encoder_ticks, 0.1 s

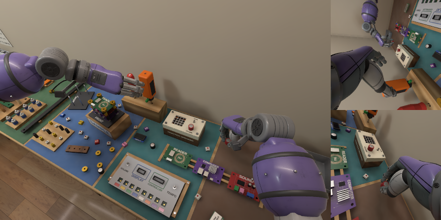R joints 62 37 -35 84 62 -66 -21, 576 -190 75, 0 0 -100, 73 68 0, 11, tips 15 32 124, 24 57 125, 5 60 125, -10 43 55. L joints 79 64 -57 116 84 -41 -66, 532 155 231, 71 -8 -70, 8 100 -3, 80, tips 15 1 124, 21 -94 125, 4 -94 126, -13 -95 122. Torso joints 456. Base. Camera 182 -198 630, 58 36 -74, 45 -89 -7
2757,2473,1647,3009,2757,1301,1812,11,15,32,124,24,57,125,5,60,125,-10,43,55,2942,2776,1404,3368,3005,1583,1300,80,15,1,124,21,-94,125,4,-94,126,-13,-95,122,456,0,0,2048

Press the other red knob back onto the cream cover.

2821,2405,1615,2968,2763,1263,1776,0,16,48,119,22,49,123,5,52,122,-10,42,56,2941,2776,1404,3367,3006,1583,1299,80,15,0,125,21,-95,126,4,-94,126,-13,-95,122,456,0,0,2048
